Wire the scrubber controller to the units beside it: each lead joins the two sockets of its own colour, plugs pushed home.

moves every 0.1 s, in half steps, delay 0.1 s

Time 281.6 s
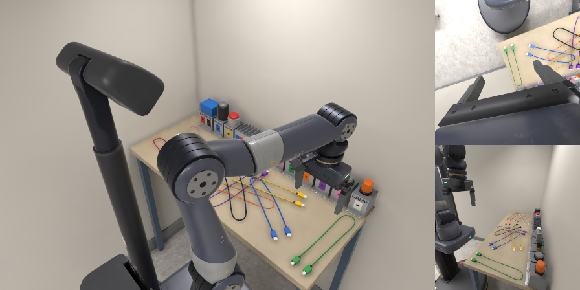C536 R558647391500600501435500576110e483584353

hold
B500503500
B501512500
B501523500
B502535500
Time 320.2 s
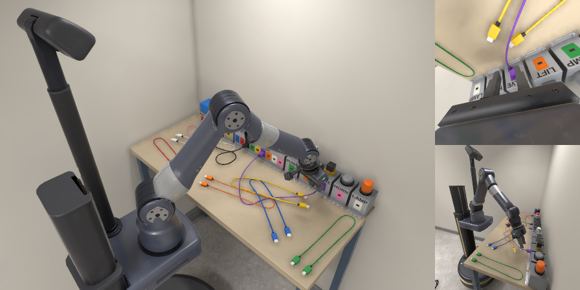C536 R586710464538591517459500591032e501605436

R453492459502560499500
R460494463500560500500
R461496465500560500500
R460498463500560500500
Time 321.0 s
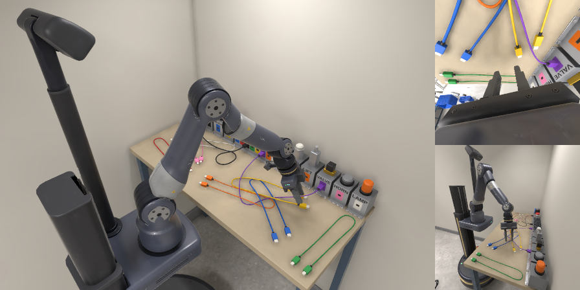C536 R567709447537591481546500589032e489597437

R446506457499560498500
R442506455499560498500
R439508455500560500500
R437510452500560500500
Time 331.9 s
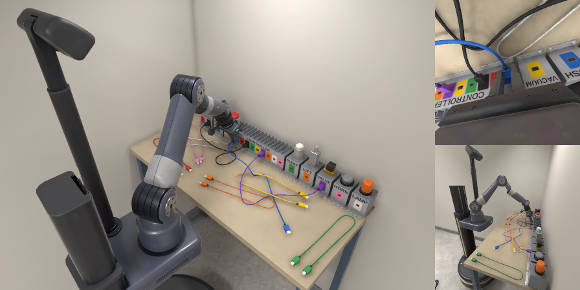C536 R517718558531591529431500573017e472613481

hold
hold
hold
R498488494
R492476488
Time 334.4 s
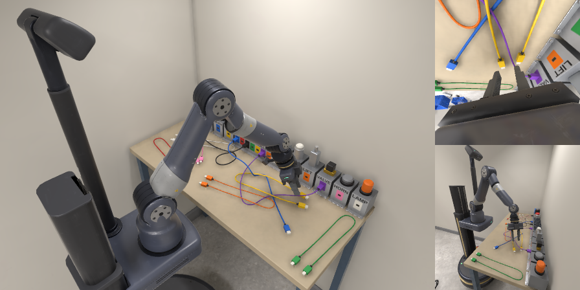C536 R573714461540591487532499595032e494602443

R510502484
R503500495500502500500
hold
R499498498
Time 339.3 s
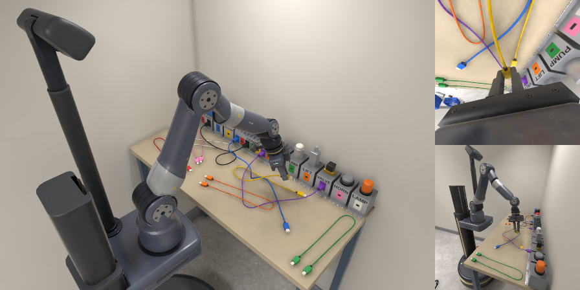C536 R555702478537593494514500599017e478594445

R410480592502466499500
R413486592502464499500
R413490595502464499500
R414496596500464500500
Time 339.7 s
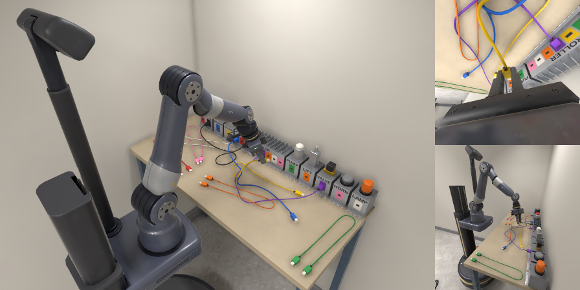C536 R536698498539592504487501599017e468591448

R417502599500464500500
R419508602503464500500
R424512604503464500500
R428518606503464500500
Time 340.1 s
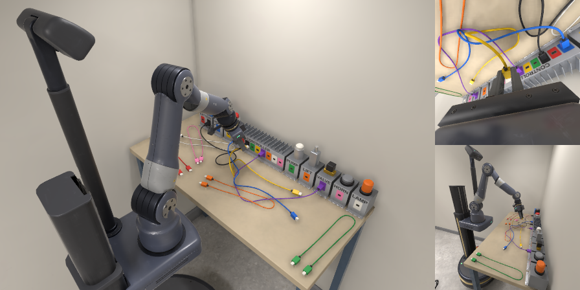C536 R518699520537592515461501592017e464593456

R432524607502464499500
R440530608502464499500
R450536613503466500500
R466542607503478500500
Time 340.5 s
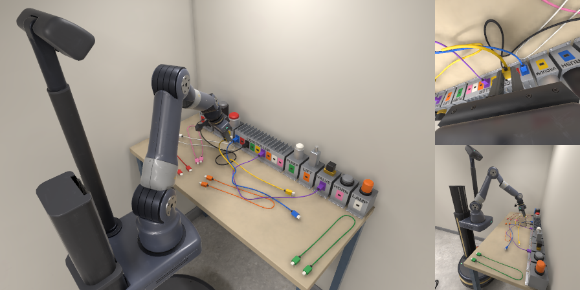C536 R504705544533591525438501579017e462601470

R481544594503488500500
R494544566
R504538541503498500500
R511532522
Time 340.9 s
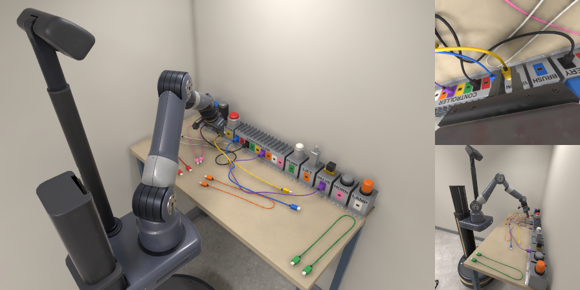C536 R501714562530591528432500573017e463611482

R512526511502500499500
R507514502
hold
hold
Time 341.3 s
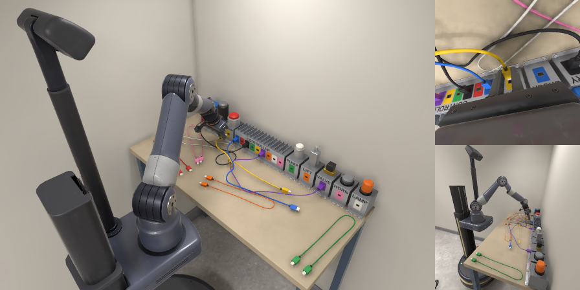C536 R502719565531591529432500573017e464614485

hold
hold
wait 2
R502498496
hold
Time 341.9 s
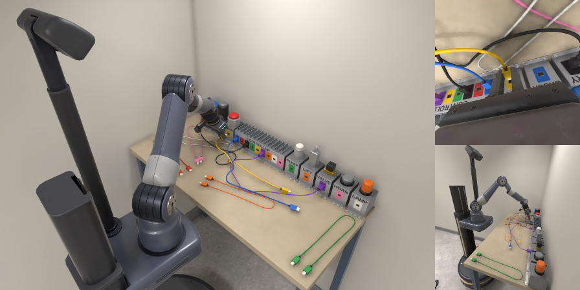C536 R502719565531591529432500573017e464614485

hold
hold
R504498502
R510498505
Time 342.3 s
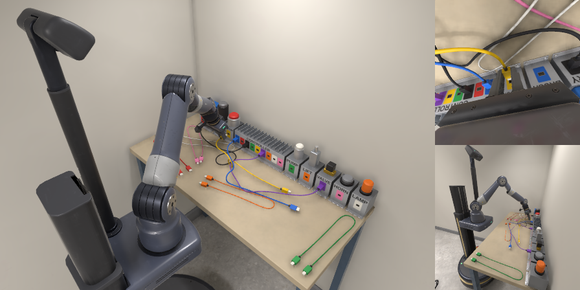C536 R503719565531591529432500573017e464614485

R511500506
R510500505
R507498505
R505496503
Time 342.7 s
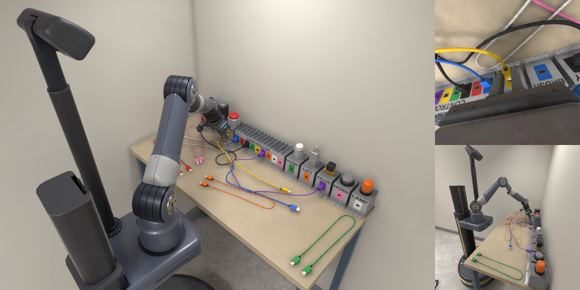C536 R505719567531591529432500573017e466616486

R507496505
R508498506
R511498506
R514498509
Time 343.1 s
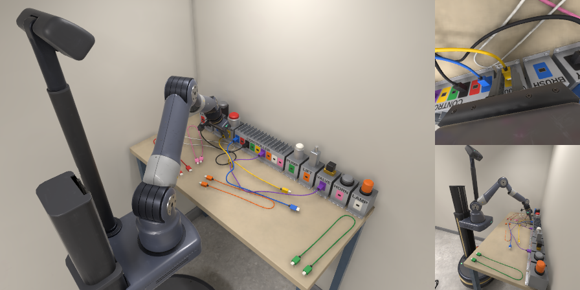C536 R506719568530591528432500573017e466617486

R516498512
R520498514
hold
R512498508
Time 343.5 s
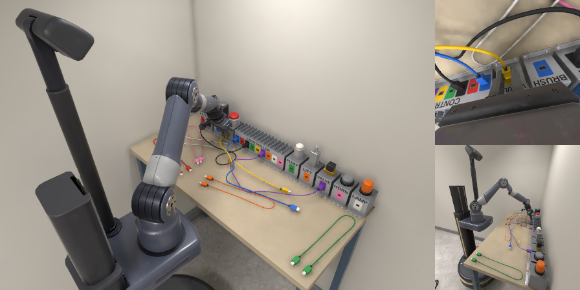C536 R507719569530591528432500573017e467618487

R507498502
R502498499
R499498496
R499498493
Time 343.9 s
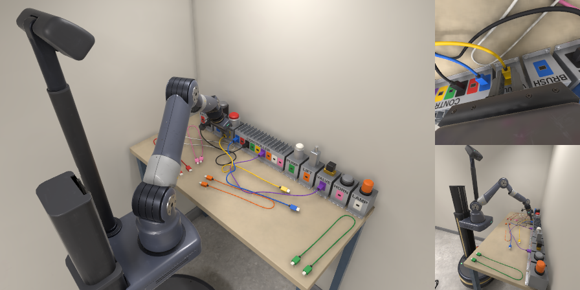C536 R507719569531591529432500573017e467617487

R499498493502500499500
hold
hold
R500498497500500500500
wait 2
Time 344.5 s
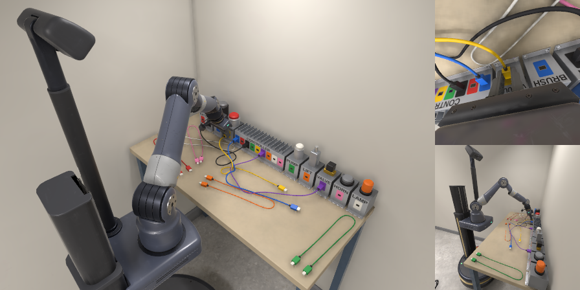C536 R507719569531590530431500573017e467617487

hold
R499498496500500500510
R499498496500500500506
hold
hold
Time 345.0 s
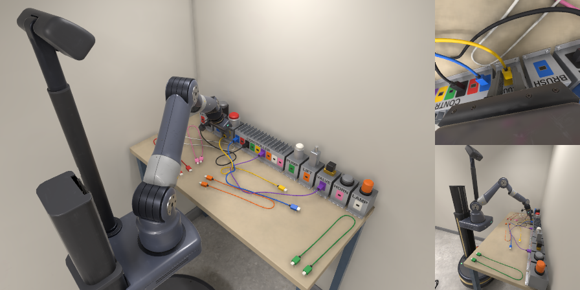C536 R507719569531590529431500573023e467617487

R499496498
R496488495
R492476488500502500500
R499464469500510500500
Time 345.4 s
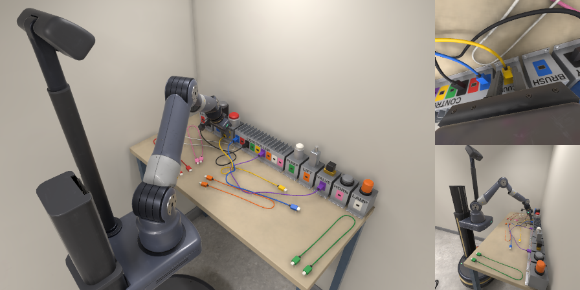C536 R506717568531590529432500573023e466615485

R512456450500522500509
R538462425500536500500
R562474403500548500500
R569484397500556500500
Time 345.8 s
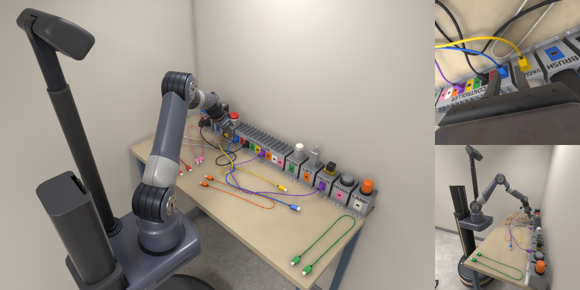C536 R513710553537590521452500588032e466608477

R566486402500560500500
R561490406500562500500
R563494405500562500500
R565500401499562498500
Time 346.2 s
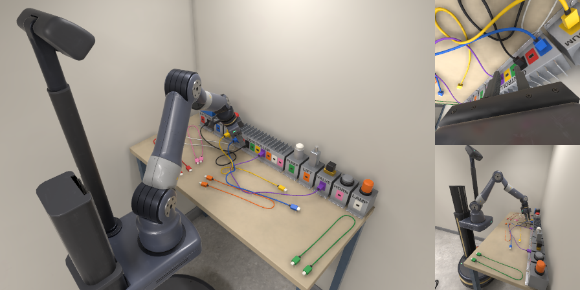C536 R527708532542591503495499600032e471604471

R568504395497560500500
R569508394500558500500
R570510391500558500500
R568512390500554500500
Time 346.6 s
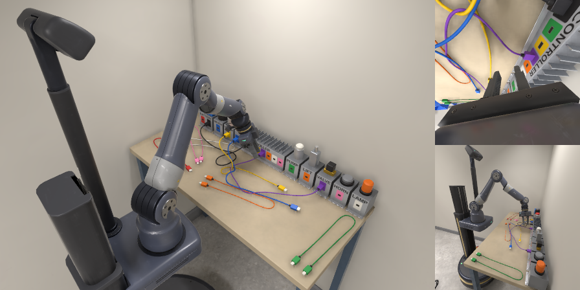C536 R542710510539591484539500592032e479605466

R567514394500550500500
R562514403499544498500
R554514416499538498500
R540510439500528500500
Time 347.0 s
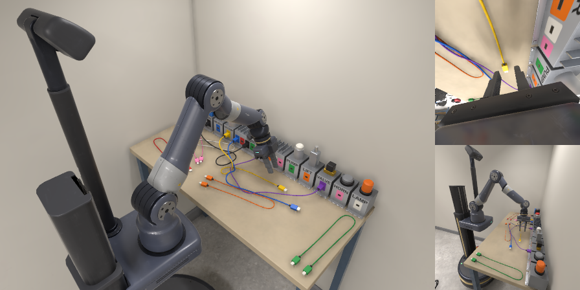C536 R555713489531591472567500574032e489607461

R524506460500518500500
R508500482
R502500493499502498500
hold
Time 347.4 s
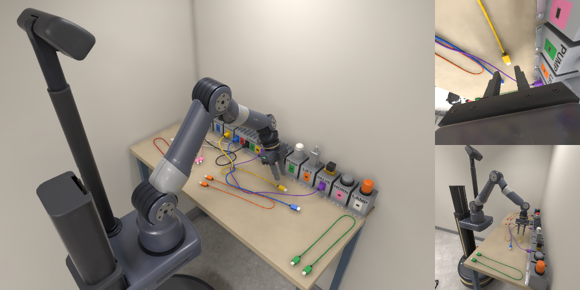C536 R558714484529591469573500568032e491608460

R499498498500500500500
hold
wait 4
R500500500
hold
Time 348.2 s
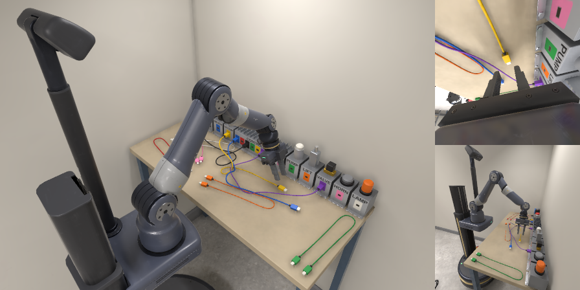C536 R558714484529591469573500568032e492608460

hold
hold
R510502502500496500500
R522508507500494500500
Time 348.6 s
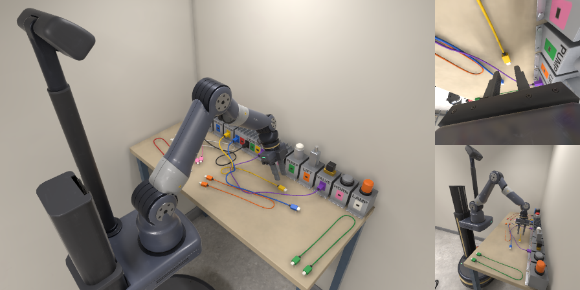C536 R559714484529591469572500569032e492608460

R524528509500494500500
R517546507500494500500
R508546503
R502534499
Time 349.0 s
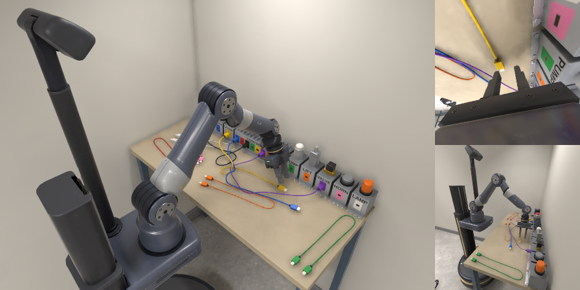C536 R563722486530591470570500572032e497614463

R493518492
R487506485
R484496482
R486496483
